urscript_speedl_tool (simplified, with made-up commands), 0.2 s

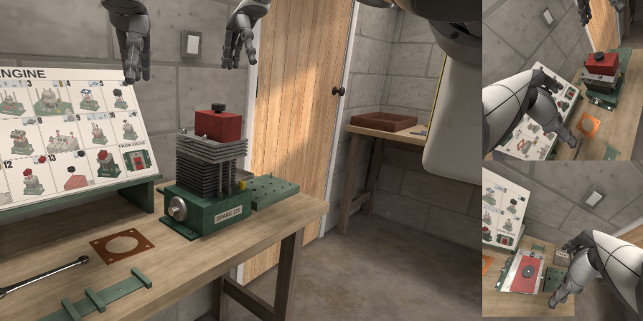R -8 -5 822, 1 99 -12, -48 11 87, 104, tips 9 -10 133, 25 112 135, 7 113 135, -11 113 131. L -189 32 605, 0 100 0, 20 0 -98, 104, tips 9 10 133, 25 -112 135, 6 -113 135, -11 -113 131. Base. Camera 422, 2 29 96, 100 -6 0

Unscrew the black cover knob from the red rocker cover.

right: speedl(in_tool([0.111, -0.058, -0.057, -0.34, -0.14, 0.10]), a=5)
right: rq_move(0)
right: set_thumb([0.000, 0.000, 0.000])
right: set_index([0.000, 0.000, 0.000])
right: set_middle([0.000, 0.000, 0.000])
right: set_ring([0.000, 0.000, 0.000])
left: speedl(in_tool([-0.002, 0.001, 0.000, 0.00, 0.00, 0.00]), a=5)
left: rq_move(0)
left: set_thumb([0.000, 0.000, 0.000])
left: set_index([0.000, 0.000, 0.000])
left: set_middle([0.000, 0.000, 0.000])
left: set_ring([0.000, 0.000, 0.000])
set_base([0.000, 0.000, 0.00])
